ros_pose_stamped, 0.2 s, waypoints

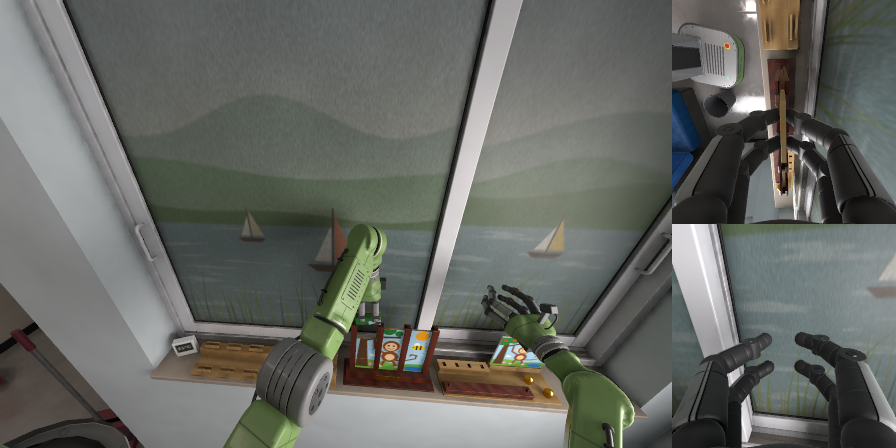R 701 -275 1264, 94 33 0, 33 -94 0, 25, tips 19 -21 146, 18 20 146, -18 20 146, -18 -20 147. L 599 65 1190, 3 -8 -100, 99 17 2, 0, tips 19 6 147, 18 -9 147, -18 -8 146, -18 8 146. Base. Camera 123 24 1725, 86 25 -45, 28 -96 0
right_pose: {position: {x: 0.7012, y: -0.2755, z: 1.2645}, orientation: {x: -0.698, y: -0.118, z: -0.697, w: 0.118}}
right_gripper: {position: 0.0247}
right_thumb: {thumb_x: 0.0186, thumb_y: -0.0206, thumb_z: 0.1461}
right_index: {index_x: 0.0184, index_y: 0.0201, index_z: 0.1461}
right_middle: {middle_x: -0.0184, middle_y: 0.0199, middle_z: 0.1462}
right_ring: {ring_x: -0.0184, ring_y: -0.0202, ring_z: 0.1465}
left_pose: {position: {x: 0.5993, y: 0.0651, z: 1.1895}, orientation: {x: 0.645, y: 0.763, z: -0.019, w: 0.038}}
left_gripper: {position: 0.0000}
left_thumb: {thumb_x: 0.0187, thumb_y: 0.0061, thumb_z: 0.1468}
left_index: {index_x: 0.0184, index_y: -0.0094, index_z: 0.1466}
left_middle: {middle_x: -0.0184, middle_y: -0.0078, middle_z: 0.1464}
left_ring: {ring_x: -0.0184, ring_y: 0.0079, ring_z: 0.1460}
base: {forward: 0.0000, left: 0.0000, turn_left: 0.000}

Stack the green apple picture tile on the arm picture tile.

right_pose: {position: {x: 0.7012, y: -0.2753, z: 1.2646}, orientation: {x: -0.697, y: -0.119, z: -0.697, w: 0.118}}
right_gripper: {position: 0.0245}
right_thumb: {thumb_x: 0.0186, thumb_y: -0.0207, thumb_z: 0.1461}
right_index: {index_x: 0.0184, index_y: 0.0202, index_z: 0.1461}
right_middle: {middle_x: -0.0184, middle_y: 0.0200, middle_z: 0.1462}
right_ring: {ring_x: -0.0184, ring_y: -0.0203, ring_z: 0.1465}
left_pose: {position: {x: 0.5983, y: 0.0688, z: 1.1868}, orientation: {x: 0.645, y: 0.763, z: -0.017, w: 0.034}}
left_thumb: {thumb_x: 0.0186, thumb_y: -0.0176, thumb_z: 0.1329}
left_index: {index_x: 0.0184, index_y: 0.0235, index_z: 0.1267}
left_middle: {middle_x: -0.0184, middle_y: 0.0235, middle_z: 0.1268}
left_ring: {ring_x: -0.0184, ring_y: -0.0221, ring_z: 0.1277}
base: {forward: -0.0001, left: 0.0000, turn_left: 0.000}
